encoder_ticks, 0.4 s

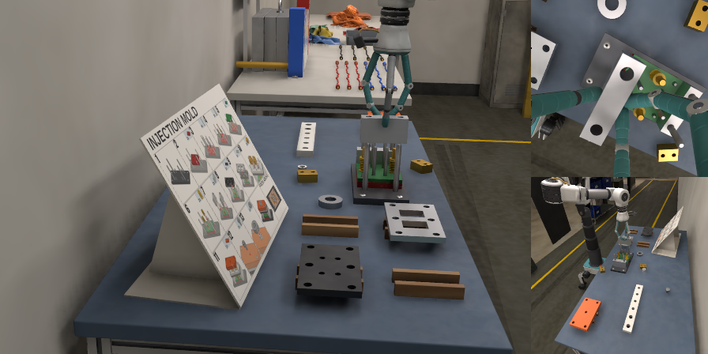R joints 92 67 -103 119 83 -78 145, 502 -330 178, 2 1 -100, -4 -100 -1, 17, tips 0 -27 199, 8 6 197, -4 6 197. Torso joints 473. Base. Camera 625 1095 532, 9 -94 -33, -100 -10 1
3091,2807,872,3401,2997,1157,3697,17,0,-27,199,8,6,197,-4,6,197,473,0,0,2048

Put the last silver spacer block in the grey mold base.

3078,2806,868,3398,2986,1169,3698,2,0,0,190,7,-11,193,-1,-14,192,473,0,0,2048
